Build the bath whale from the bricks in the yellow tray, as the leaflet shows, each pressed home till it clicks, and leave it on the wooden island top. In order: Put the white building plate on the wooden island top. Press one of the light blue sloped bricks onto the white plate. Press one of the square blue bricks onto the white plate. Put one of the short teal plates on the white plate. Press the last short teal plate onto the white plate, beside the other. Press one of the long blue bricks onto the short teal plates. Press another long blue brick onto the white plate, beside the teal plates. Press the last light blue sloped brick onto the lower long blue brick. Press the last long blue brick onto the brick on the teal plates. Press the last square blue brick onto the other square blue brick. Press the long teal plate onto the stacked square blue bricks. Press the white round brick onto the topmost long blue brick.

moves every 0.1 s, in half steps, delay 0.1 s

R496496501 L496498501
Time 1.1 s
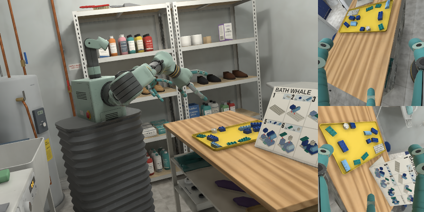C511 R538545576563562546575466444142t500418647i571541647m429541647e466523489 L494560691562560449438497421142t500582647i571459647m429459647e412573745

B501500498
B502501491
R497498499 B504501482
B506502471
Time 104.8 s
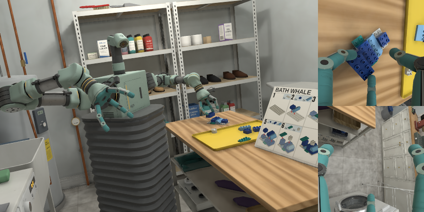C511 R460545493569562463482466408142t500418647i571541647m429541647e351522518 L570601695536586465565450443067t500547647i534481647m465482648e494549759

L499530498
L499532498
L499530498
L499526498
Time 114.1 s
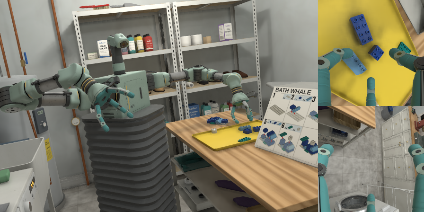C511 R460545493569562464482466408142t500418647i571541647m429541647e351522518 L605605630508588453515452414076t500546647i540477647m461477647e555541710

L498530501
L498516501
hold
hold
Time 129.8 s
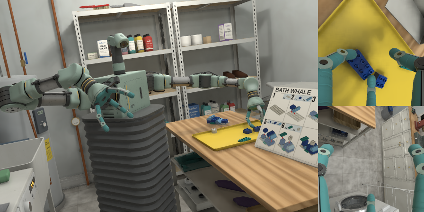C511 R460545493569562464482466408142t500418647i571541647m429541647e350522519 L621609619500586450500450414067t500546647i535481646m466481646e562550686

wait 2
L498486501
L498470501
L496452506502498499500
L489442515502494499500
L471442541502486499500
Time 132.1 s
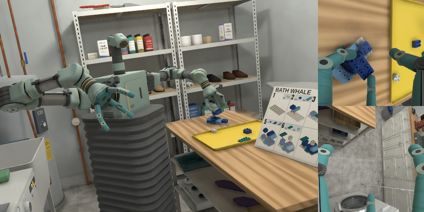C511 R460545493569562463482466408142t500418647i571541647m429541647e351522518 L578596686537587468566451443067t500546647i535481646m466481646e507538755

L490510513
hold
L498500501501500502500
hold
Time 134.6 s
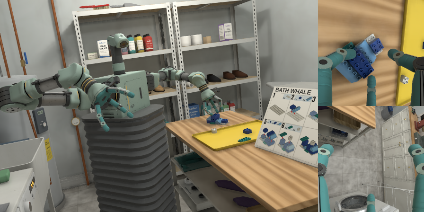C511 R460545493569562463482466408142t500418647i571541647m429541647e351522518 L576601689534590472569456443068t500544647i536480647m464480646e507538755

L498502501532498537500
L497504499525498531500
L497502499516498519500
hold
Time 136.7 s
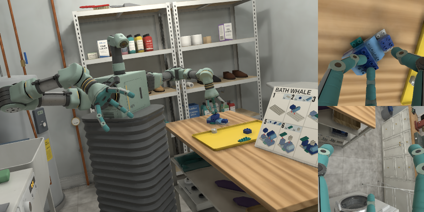C511 R460545493569562463482466408142t500418647i571541647m429541647e351522518 L575601689514598489576482438041t500550647i515491647m485491647e520539748

L496524501
L498530501
L497532499500502500500
L500538500
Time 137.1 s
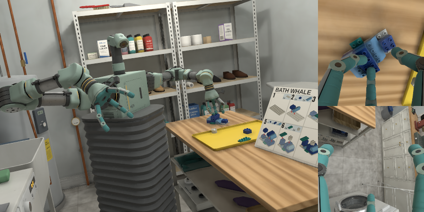C511 R460545493569562464482466408142t500418647i571541647m429541647e351522518 L575604689514598489576482438039t500550647i515493646m486492646e521540748

L500538500i501497502m498497502
L501538502501500502500i502493504m496494504
Li500491504m497492504
L502532499i500490503m497491504
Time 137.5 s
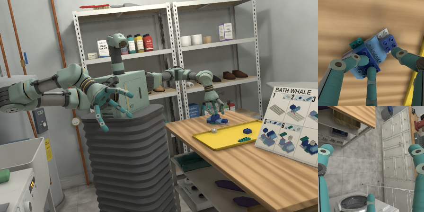C511 R459545493569562464482466408142t500418647i571541647m429541647e351522518 L575605689515598489576482438037t500550647i514494644m487494644e521540748

L502520499i499489503m498490504
L500504500
L499484503
L497470503i502500503m497500503
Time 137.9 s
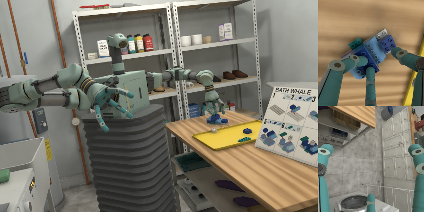C511 R460545492569562463482466408142t500418647i571541647m429541647e351522518 L575604689514598489576482437040t500550647i513489646m487489646e521540748

L495470504i505503503m496503503
Li504506501m498505501
L496488501i500502499m501502499
hold
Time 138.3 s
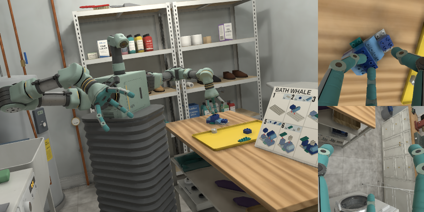C511 R460545493569562463482466408142t500418647i571541647m429541647e351522518 L575601689513598489576483438042t500550647i517492648m483492648e521539748

hold
hold
Lm500499500
L500496500t500496500i509494500m491494500
L502480493499502498500t500488500
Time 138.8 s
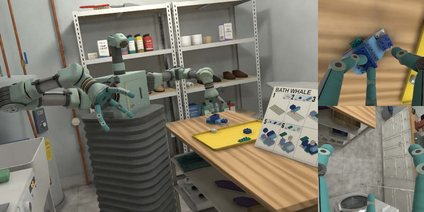C511 R460545493569562463482466408142t500418647i571541647m429541647e351522518 L575601689513598489576483438041t500550647i515492647m485492647e521539748

L507464480499504496500t500488500
L519464445495510493500t500488500
L533478410493516492500t500488500
L545498381489522489500t500497499i496502498m504502498
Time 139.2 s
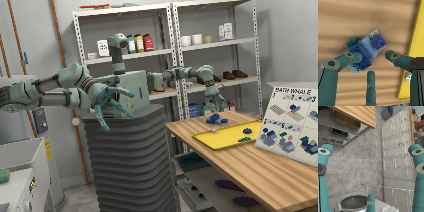C511 R460545493569562463482466408142t500418647i571541647m429541647e351522518 L577596685515598487574480436045t500536647i524486647m476486647e522539747

L550510366487526488500t500492497i486508494m513508494e585512432
L553516361486526486500t500498500i499501500m501501500e581512427
L553516361484526487500t500491499i494503498m506503498
L553516361484526487500t500501502i508495503m492495503
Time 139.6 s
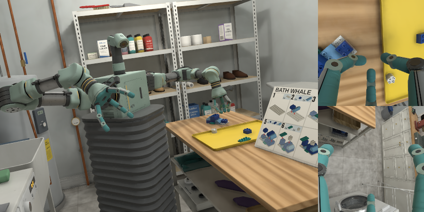C511 R460545493569563464482466408142t500418647i571541647m429541647e351522518 L585597664519596479563472428030t500529646i517490644m482490644e535541737

L553518363485526489500t500500501
L554518360485526489500
L555516362483526490500
L552516365483526490500
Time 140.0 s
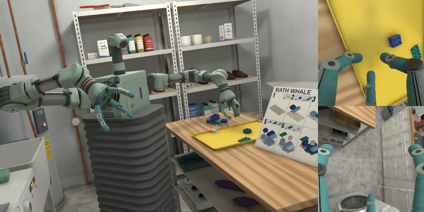C511 R460545493569562463482466408142t500418647i571541647m429541647e351522518 L594600642521593468550462422039t500528647i523486646m476486646e547544724

L549514375483524490500i501500500
L540512396486520493500
L529510422489514494500
L517506455
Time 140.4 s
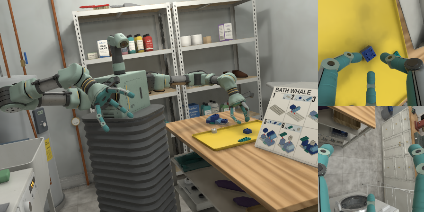C511 R460545492569562464482466408142t500418647i571541647m429541647e351522518 L602603622520589458538454420040t500528647i524486646m476486647e555549709

L507502480497504497500
hold
hold
hold
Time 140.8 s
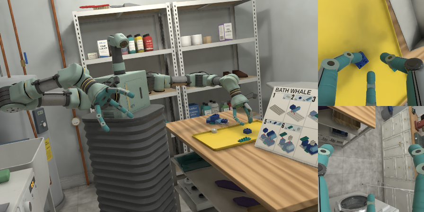C511 R460545493569562464482466408142t500418647i571541647m429541647e350522519 L604603618520588456535452420040t500528647i524486646m476486647e557550704

hold
L498512501
L498522501
L498532501
L499532503
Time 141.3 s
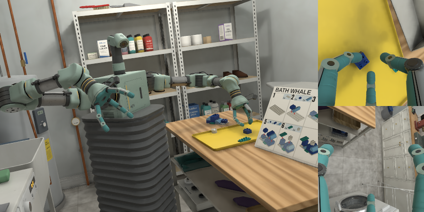C511 R460545493569562464482466408142t500418647i571541647m429541647e350522519 L604605617520588456535452420040t500528647i524486646m476486647e557551704

L499530503
L499526503
L500518500
hold
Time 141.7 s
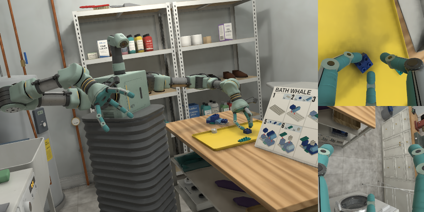C511 R460545493569562464482466408142t500418647i571541647m429541647e350522519 L604610618520588456535452420040t500528647i524486646m476486647e556554704

hold
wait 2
Li494503500m506503500
hold
Lm505503500
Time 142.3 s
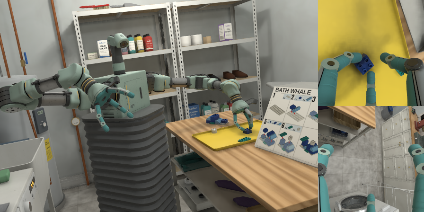C511 R460545493569562464482466408142t500418647i571541647m429541647e350522519 L604611617520588456535452420039t500528647i523486647m477486647e556554704

hold
Li498501500
Li497502500m503502500
Li496502500m504502499
Li496503499m505502499
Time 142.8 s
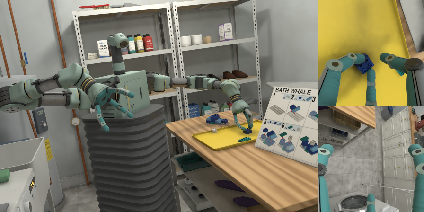C511 R460545493569562464482466408142t500418647i571541647m429541647e350522519 L604611617520588456535452420032t500528647i519489647m480489647e556554704

Li495502498m506501498
Li494501497m507501497
Li493499496m507500496
Li493498496m507499496
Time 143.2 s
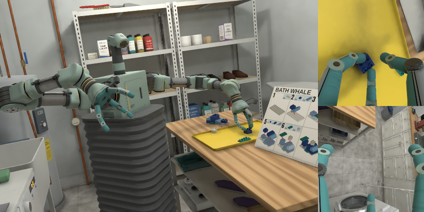C511 R460545493569562464482466408142t500418647i571541647m429541647e350522519 L604611617520588456535452420031t500528647i519491647m481490647e556554704

hold
hold
L499484503
L497470503
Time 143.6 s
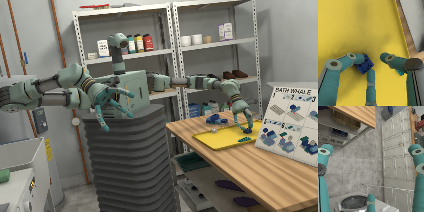C511 R460545493569562464482466408142t500418647i571541647m429541647e350522519 L604611617520588456535452420033t500528647i520488646m481489646e556554704

L496452506
L493442516500496500500
L487436544500490500500
L477438578500484500500
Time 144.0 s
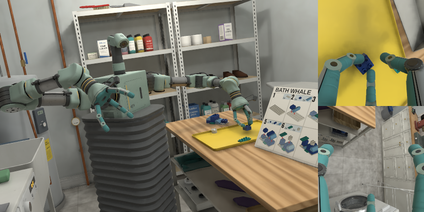C511 R460545493569562464482466408142t500418647i571541647m429541647e350522519 L604605618520587456536452420033t500528647i520488646m481489646e556551705

L468448609500476500500
L463460629500474500500
L459474637500470500500
L459484641500470500500
